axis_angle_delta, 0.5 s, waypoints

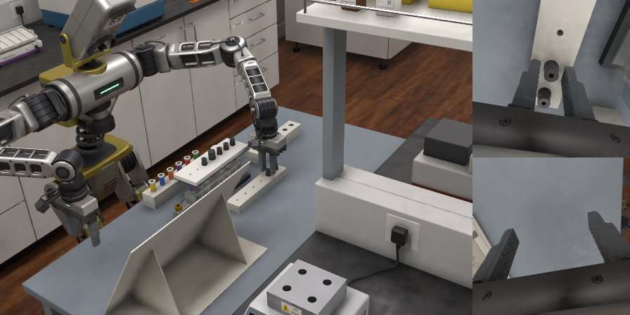R 380 -380 121, 0 0 -100, -100 0 0, 80. L 531 217 49, 0 0 -100, -100 0 0, 26. Base. Camera 1506 -1112 1071, -55 66 -51, 79 60 -7

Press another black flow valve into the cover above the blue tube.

right position: 0.0 0.0 0.0; rotation: -0.80 0.57 -0.17 0.1; gripper: 8.1
left position: 0.0 0.0 -0.2; gripper: 0.7
base: 0.0 0.0 0.0
